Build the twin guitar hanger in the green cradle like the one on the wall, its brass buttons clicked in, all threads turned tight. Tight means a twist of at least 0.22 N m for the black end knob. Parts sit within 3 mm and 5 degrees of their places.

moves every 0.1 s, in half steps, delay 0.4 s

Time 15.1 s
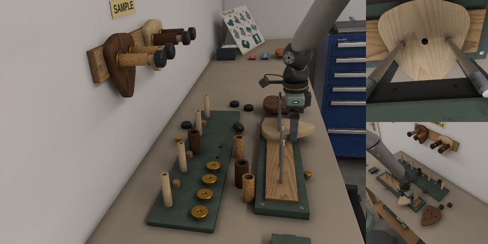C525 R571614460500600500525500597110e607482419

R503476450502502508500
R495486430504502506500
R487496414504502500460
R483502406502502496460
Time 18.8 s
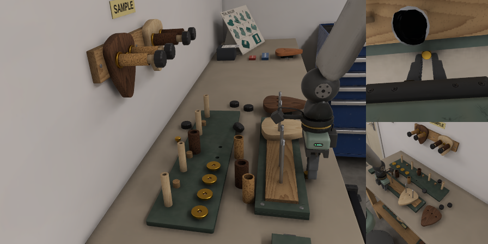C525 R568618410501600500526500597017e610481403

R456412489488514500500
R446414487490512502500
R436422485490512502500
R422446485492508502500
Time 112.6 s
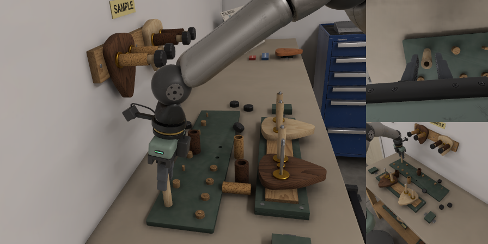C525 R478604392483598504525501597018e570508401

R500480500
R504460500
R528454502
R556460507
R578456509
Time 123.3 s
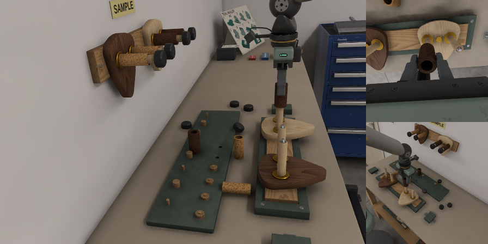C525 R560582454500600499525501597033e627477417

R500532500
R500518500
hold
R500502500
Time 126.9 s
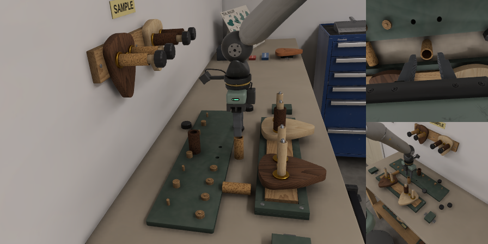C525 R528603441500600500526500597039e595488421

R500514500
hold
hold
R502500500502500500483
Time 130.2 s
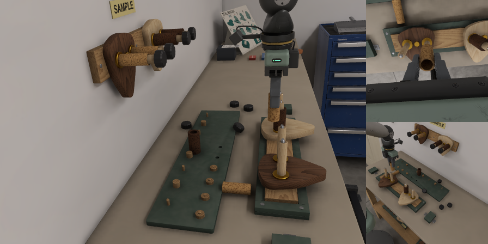C525 R545572417500600501526499597026e628476411

R502520498
R500528500
R500542500
R500556500
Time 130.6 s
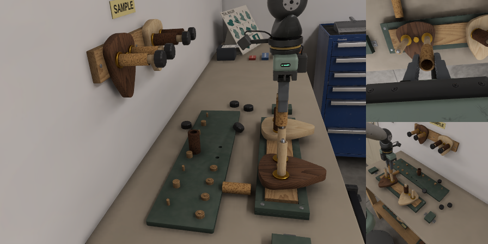C525 R550576416501600499526500597026e630476411

R500566500
R498562500
R500550500
R500534500
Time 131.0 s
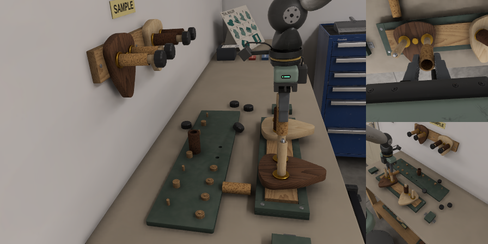C525 R550584415501600499526500597026e625477411

R500518500
R500508500
hold
hold
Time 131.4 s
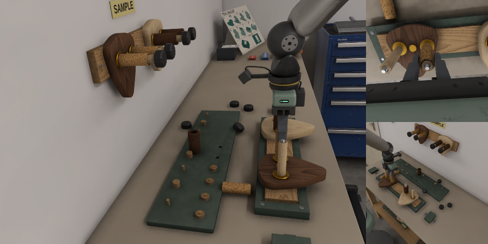C525 R550596415501600499526500597026e617479411

R500500500500500500510
hold
hold
hold
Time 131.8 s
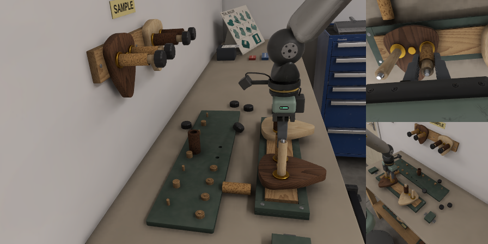C525 R550598415501600499526500597026e617479412

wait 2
R500474502
R500448502
R502436500
R496440498500498498500
R484462492498494488500
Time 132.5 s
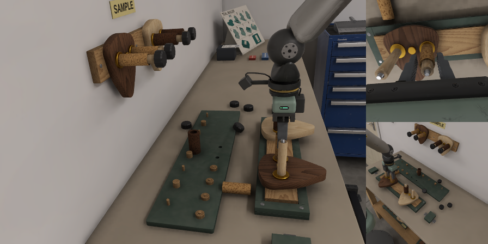C525 R550597415501600499526500597036e618478411

R468486486494492476500
R456508479492494466500
R454522475491496462503
R456538473489502460500
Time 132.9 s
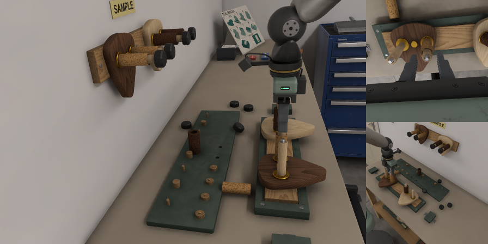C525 R549584415502600499524500597036e623477411

R460550473491508460500
R464556476491510460500
R462558475491510460500
R458556479491506462500
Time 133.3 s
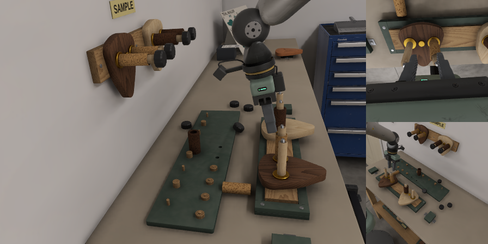C525 R540586410528596494521500598039e598486412

R456548481491502462500
R452540485491500462500
R450534489488498466500
R462524491490498474500
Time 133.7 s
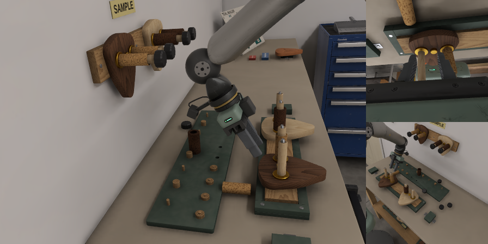C525 R531599405556582485527499596039e572505413

R478514496492498484500
R490506498496498492500
hold
hold
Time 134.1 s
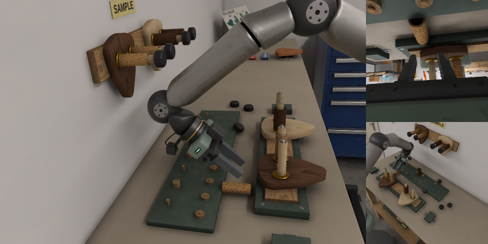C525 R521607402576562480527499596039e555530414

hold
R500518500
R500536500
R500540500
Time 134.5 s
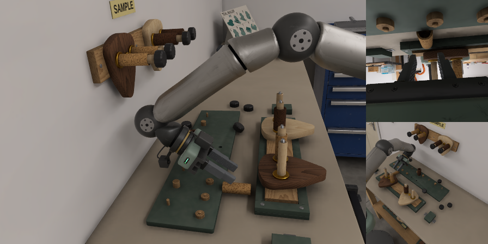C525 R519608401579557479526500597039e553534414

R500532500500498502500
R500528500
R500524500
R500514500
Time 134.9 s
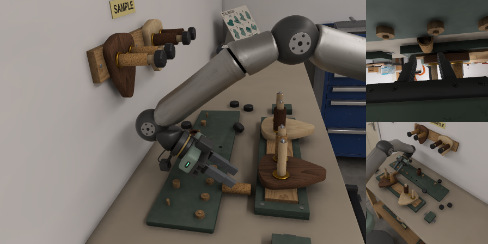C525 R519613401579557479526500597039e552538414

hold
hold
R500500500500500500482
hold
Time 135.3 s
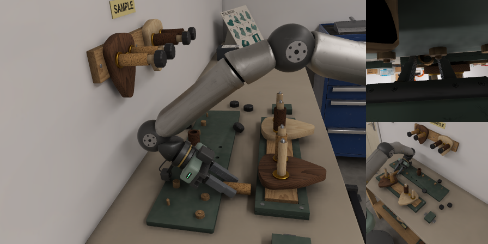C525 R519619401579558480525500597039e551540414

hold
hold
hold
R500500500500500500495
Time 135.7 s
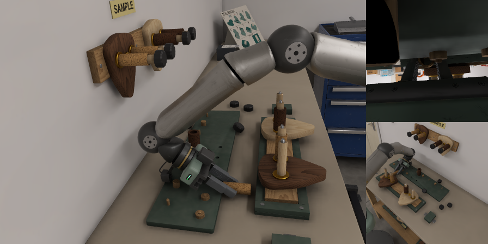C525 R519619401579558480525500597026e551540414

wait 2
R500482500
R498466498502502500500
R498464492508514508500
R498472484514528514500
R504472478516534520500
R512472472514536524500e552404487
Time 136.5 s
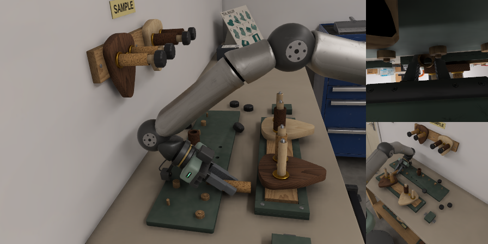C525 R519616401579558480525500597026e552538414

R524472472508530530500
R534476474502522534500
R540478481497510540500
R544478487497498544500
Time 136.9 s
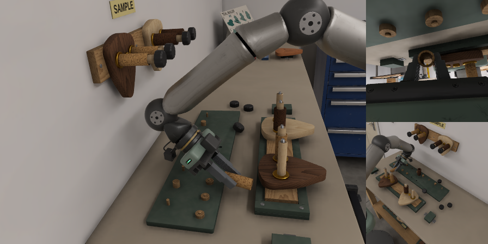C525 R520609397563571469548495588026e560521413

R540478493499488546500
R534476498503482548500
R526468502507478546500
R518460504513480544500
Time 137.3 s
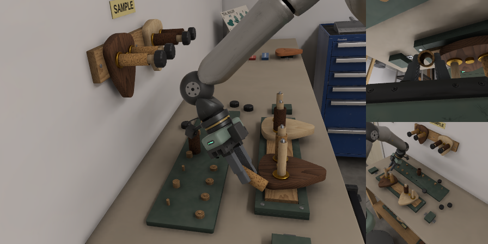C525 R529604392536586464554512583026e579499412

R510452504517484542500
R506446502521490538500
R504442502524498534500
R502440502524506532500
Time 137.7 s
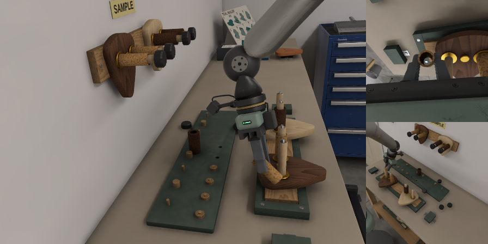C525 R535597392508596472535524591026e600485411

R506440506524512532500
R510446508524518530500
R514456512524520526500
R518466516526522526500
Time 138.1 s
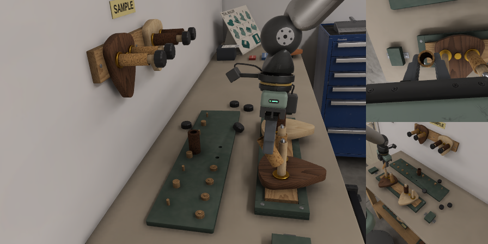C525 R536585393481598489527516595026e622477408

R522478520526522526500
R526488522524522522500
R520496520518518516500
R512500512512512512500
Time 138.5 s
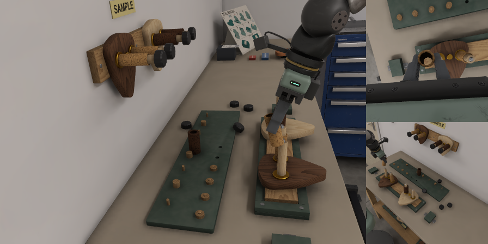C525 R539575396460591511538506592026e638476409

R506502506
hold
hold
R500500500500500502500
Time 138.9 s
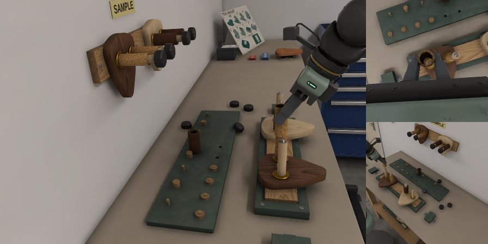C525 R543573399451582528549500587026e643475409

hold
hold
R502514498
R506528496
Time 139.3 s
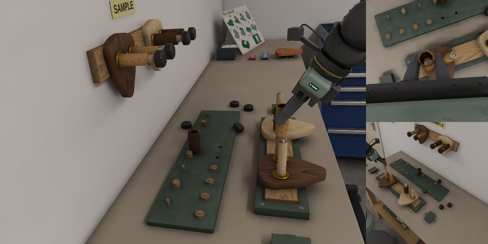C525 R543573400450582529550500587026e644475409

R504526498500500498500
R502516498
R500508498
hold
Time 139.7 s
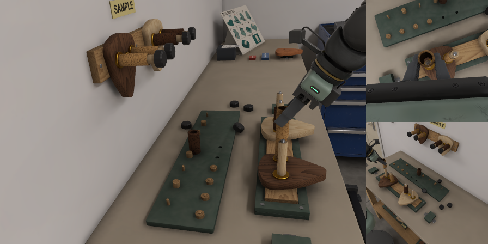C525 R544576399450581529550500587026e642475408

hold
hold
R500520500
R500540500
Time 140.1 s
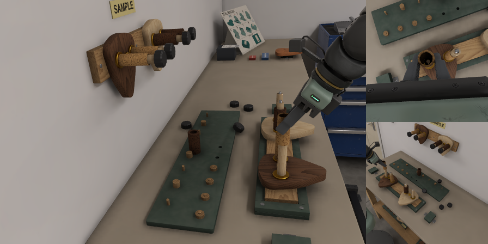C525 R544579399450582529550499587026e640475408

R500558500
R500566500
R500564500
R500552500
R502534500
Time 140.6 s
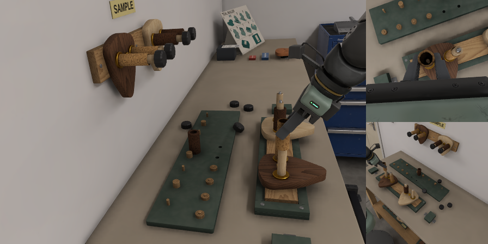C525 R544584399450582529550499587026e634476407

R502518500
R500508500
hold
hold
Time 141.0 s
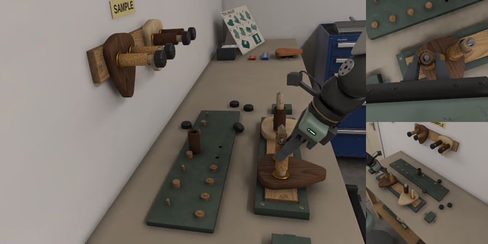C525 R544597399450582529550499587026e623477405

hold
R500500500500500500510
hold
hold
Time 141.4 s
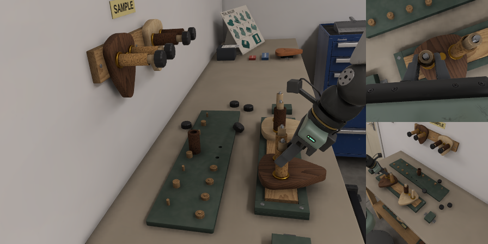C525 R544599399450582529550500587026e621478405

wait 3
R500482500
R500464500
R500450500
R500444500
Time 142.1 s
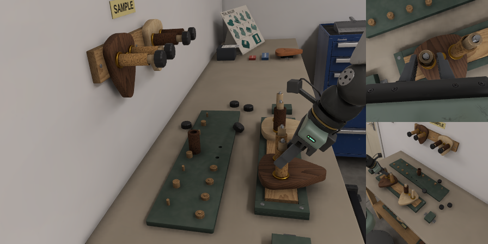C525 R544599399450582529550500587036e621478405

R502446500
R496454504
R476474524498498496500
R455492547496494490510
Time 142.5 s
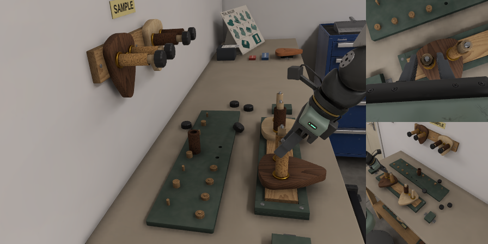C525 R544589399450582529550500587036e632476406

R439510563494490484500
R431518571494490484500
R427522577494490484500
R429524577494488482500
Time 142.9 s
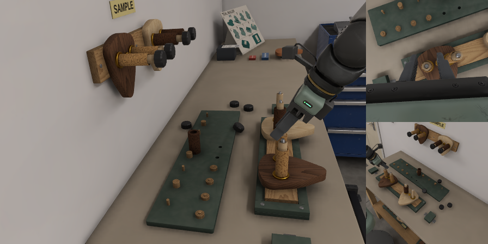C525 R539582404453584526548499588041e634476408

R429524575494488482500
R429524575494488484500
R429526575492488484500
R431526573492488484500
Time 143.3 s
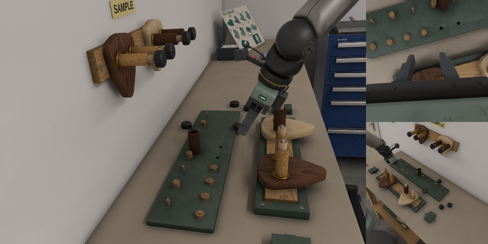C525 R523587421463591519540498591046e617479411

R433524571492488484500
R437522565492490486500
R451518551494492490500
R470512534496494492500
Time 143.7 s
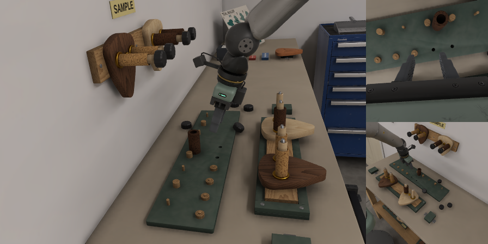C525 R509592435473596512533498594046e602484419

R486504516
R496502504
hold
hold
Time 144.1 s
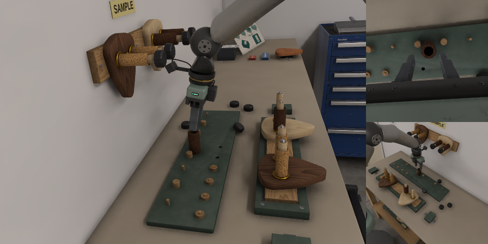C525 R497597448483598504526500597046e585497433

R500520498
R498538496
R498540498
R500534500e490512512
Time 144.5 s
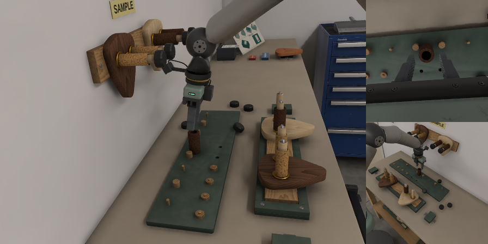C525 R496597449483598504526500597046e585497433

R500530500
R500526500
R500516498500498500500
hold
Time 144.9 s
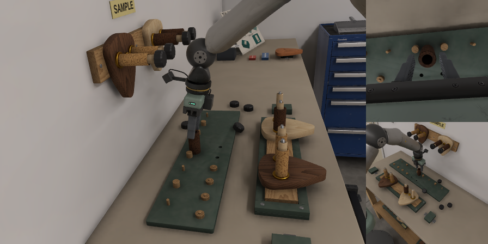C525 R496605448483598504526500597046e582500434

hold
R500498500500500500483
hold
hold
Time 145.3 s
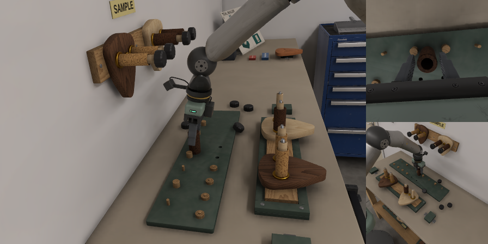C525 R496609449483598504525500597046e581501435

hold
R500500500500500500495
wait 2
R500480500
R504460500
R528456510
R556460521
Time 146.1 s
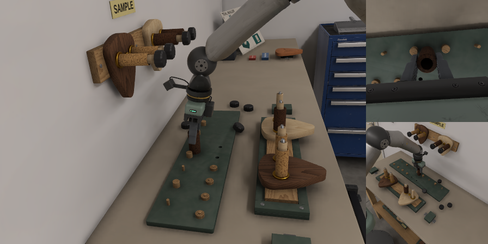C525 R496608449483598504525500597033e581501435

R578456531
R590454533
R594454535500502500500
R594454535
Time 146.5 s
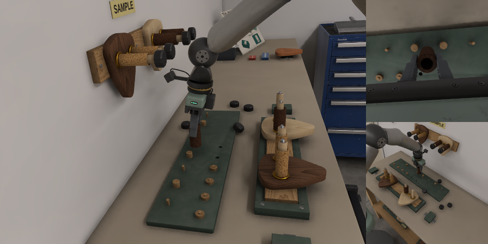C525 R500601450483598504525500597033e588495434

R594452535
R593452537
R595454537
R594454535
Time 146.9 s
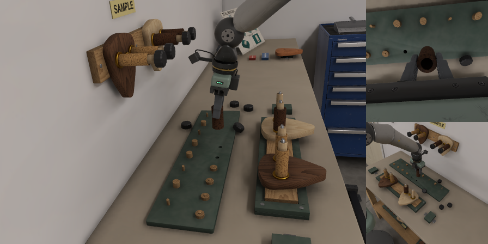C525 R520591458482598505526500597033e606485432

R592456533
R586462531
R566472525
R544484517
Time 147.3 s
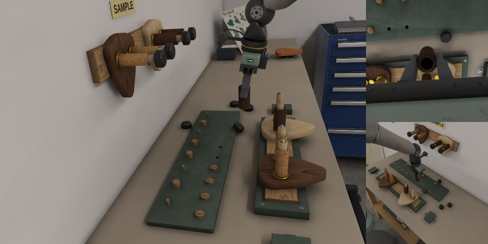C525 R541580466482598505526500597033e623478425

R522494508
hold
hold
hold
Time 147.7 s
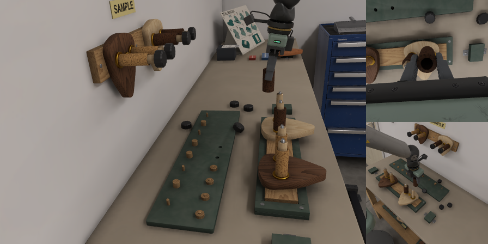C525 R557572472482598505526500597033e632476418

R514502496500498500500
R526508492
R524516494
R514522496
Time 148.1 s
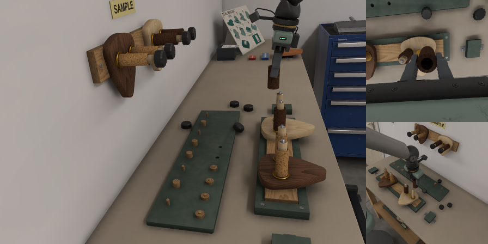C525 R559572473483598505526500597033e632476418

R508522498
R502520500
R500528500
R500542500
